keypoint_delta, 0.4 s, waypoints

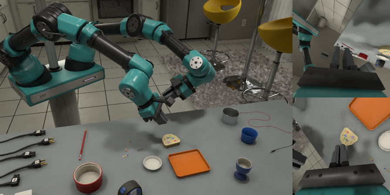R 64 553 725, 55 83 5, -29 25 -92, 1. L 94 546 887, -78 62 -4, 29 31 -91, 13. Camera 1451, 0 53 85, 100 -1 0

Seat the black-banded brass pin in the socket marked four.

R545514527460522431453513443 L525501535507507499513517503
